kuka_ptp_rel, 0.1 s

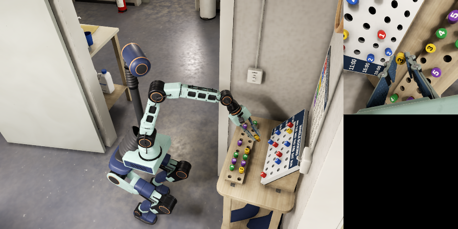R joints -15 13 3 91 -17 42 71, 634 137 894, 59 0 -81, -57 -71 -42, 24. Torso joints 52. Base. Camera 748 -1003 2115, -34 65 -68, 92 38 -10

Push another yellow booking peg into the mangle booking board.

PTP_REL {A1 -1.67, A2 -0.57, A3 -2.09, A4 3.89, A5 -5.57, A6 -6.77, A7 5.16}
GRIP(0.2)
